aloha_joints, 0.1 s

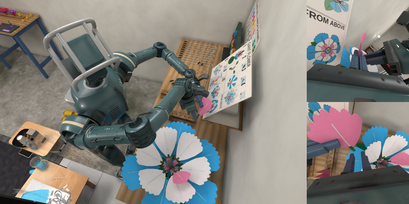R joints 118 -1 -106 81 -83 79 57, 502 62 1124, 39 -8 -92, 33 -92 22, 20. L joints 67 62 -72 105 -23 22 -50, 532 123 1140, 44 -89 -7, -76 -42 49, 1. Torso joints 442. Base. Camera 453 -434 1877, -19 56 -81, 96 28 -3
[1.164, 1.078, -1.257, 1.836, -0.399, 0.388, -0.869, 0.01, 2.059, -0.014, -1.855, 1.411, -1.449, 1.379, 0.994, 0.18, 0.442, 0.000, 0.000, 0.000]

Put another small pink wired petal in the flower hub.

[1.164, 1.072, -1.258, 1.834, -0.397, 0.370, -0.865, 0.00, 2.050, -0.052, -1.850, 1.369, -1.461, 1.371, 0.931, 0.18, 0.442, 0.000, 0.000, 0.000]
